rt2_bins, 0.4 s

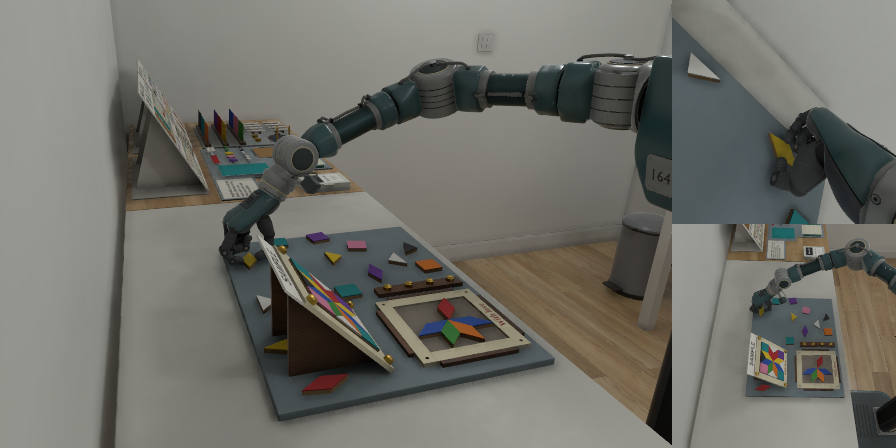R 664 -377 831, 1 0 -100, 98 21 1, 12, tips 17 27 106, 18 64 107, 6 44 71, -10 40 64, -21 39 58. Base. Camera 812 570 1287, -30 -88 -37, -95 31 2

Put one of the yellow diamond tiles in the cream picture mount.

0 117 139 149 128 128 142 255 128 130 128 128 128 128 128 128 125 128 128 125 128 128 126 128 128 128
